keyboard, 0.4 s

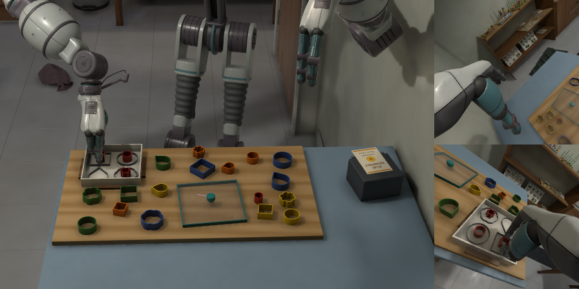R -331 1246 1699, 1 100 0, -1 0 -100, 9, tips 21 36 153, 23 78 155, 9 55 81. L 219 798 1440, 0 100 0, 27 0 96, 119, tips 21 13 152, 30 -130 154, 6 -130 154. Base. Camera 2077, 1 58 81, 100 -1 0

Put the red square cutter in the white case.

R> thumb 0 -7 1 index 0 7 1
